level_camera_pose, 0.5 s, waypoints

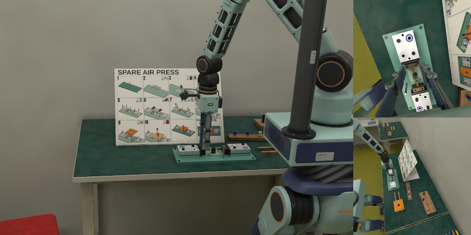R 117 588 1451, -1 100 0, -15 0 99, 40. Base. Camera 649, 1 33 95, 100 -3 0
R529647613499600500485500599040 B500500500

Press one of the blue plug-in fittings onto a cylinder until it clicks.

R546637624499600500522500597026
